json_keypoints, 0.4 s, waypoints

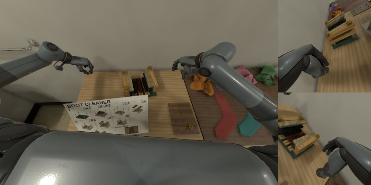R 514 -207 266, 1 0 -100, 85 53 1, 59, tips 17 9 123, 27 85 125, 6 85 124, -13 40 67. L 542 386 194, -1 1 -100, -58 82 2, 2, tips 17 -37 123, 24 -56 124, 6 -56 125, -13 -41 67. Base. Head 4 60. Camera 117 4 693, 50 3 -87, 7 -100 0
{"right": {"points": [512.9, -206.8, 386.1, 480.4, -228.1, 265.8, 548.0, -186.3, 266.4], "thumb": [16.9, 8.8, 123.2], "index": [27.0, 84.5, 124.8], "middle": [5.6, 84.9, 124.4], "ring": [-13.1, 40.0, 66.5]}, "left": {"points": [542.9, 384.5, 313.8, 535.1, 395.1, 194.0, 548.0, 376.8, 193.6], "thumb": [16.7, -37.5, 123.3], "index": [24.3, -56.4, 124.3], "middle": [5.6, -56.3, 124.9], "ring": [-13.1, -40.7, 66.8]}, "base": [0.0, 0.0, 0.000], "head": [0.070, 1.048]}

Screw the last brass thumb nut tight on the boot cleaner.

{"right": {"points": [417.7, -309.1, 330.3, 393.3, -341.6, 210.6, 442.2, -278.6, 210.0], "thumb": [17.1, 9.0, 123.2], "index": [26.8, 84.0, 124.9], "middle": [5.6, 84.8, 124.3], "ring": [-13.2, 40.0, 66.6]}, "left": {"points": [543.1, 384.5, 313.6, 535.2, 395.2, 193.8, 548.1, 376.8, 193.4], "thumb": [16.5, -37.2, 123.4], "middle": [5.6, -56.9, 125.1], "ring": [-13.3, -40.7, 66.8]}}
